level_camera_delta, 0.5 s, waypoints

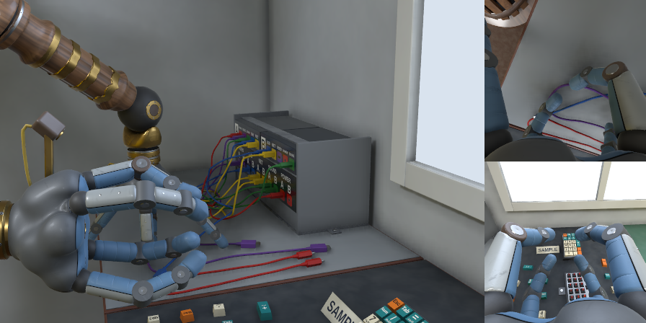R -65 199 531, 97 9 21, 9 70 -70, 55, tips 0 -37 179, 37 0 178, 0 38 178, -38 0 179. L -187 399 923, 1 100 0, -12 0 99, 24, tips 0 23 162, 140 0 163, 0 -21 162, -139 0 163. Base. Camera 1209, -1 23 97, 100 3 0

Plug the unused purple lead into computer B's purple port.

R500500500500500500501t500499500i500500500m500500500r500500500 L500416501500500500503t500501500i505500495m500496501r493500494 B500500500
